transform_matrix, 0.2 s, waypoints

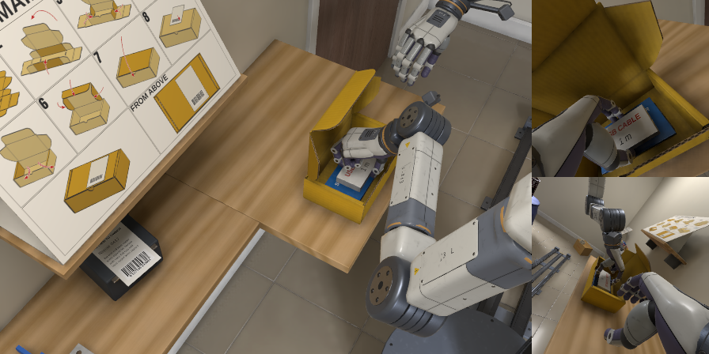R 395 -263 953, 7 37 -93, 18 91 37, 60, tips 15 9 124, 21 84 126, 4 85 126, -12 85 121, -27 87 110. L 415 -49 859, 1 -1 -100, -100 -1 -1, 49, tips 15 -14 124, 24 -79 125, 6 -79 125, -10 -43 55, -22 -41 51. Base. Camera 176 699 1809, 32 -52 -79, -85 -53 0
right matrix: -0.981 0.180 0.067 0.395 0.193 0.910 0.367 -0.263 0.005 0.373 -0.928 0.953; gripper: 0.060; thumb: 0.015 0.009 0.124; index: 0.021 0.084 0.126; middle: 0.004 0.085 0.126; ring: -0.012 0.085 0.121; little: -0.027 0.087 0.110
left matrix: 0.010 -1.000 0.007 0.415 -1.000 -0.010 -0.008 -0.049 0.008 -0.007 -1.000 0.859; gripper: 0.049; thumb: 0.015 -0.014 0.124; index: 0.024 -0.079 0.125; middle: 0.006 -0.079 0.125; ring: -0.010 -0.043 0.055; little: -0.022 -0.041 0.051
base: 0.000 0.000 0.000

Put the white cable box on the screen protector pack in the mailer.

right matrix: -0.976 0.196 0.095 0.401 0.218 0.884 0.413 -0.258 -0.003 0.424 -0.906 0.957; little: -0.027 0.086 0.109
left matrix: 0.010 -1.000 0.007 0.415 -1.000 -0.010 -0.009 -0.049 0.009 -0.007 -1.000 0.859; gripper: 0.035; thumb: 0.016 -0.023 0.123; index: 0.024 -0.074 0.124; middle: 0.006 -0.074 0.124; ring: -0.010 -0.044 0.055; little: -0.021 -0.041 0.051
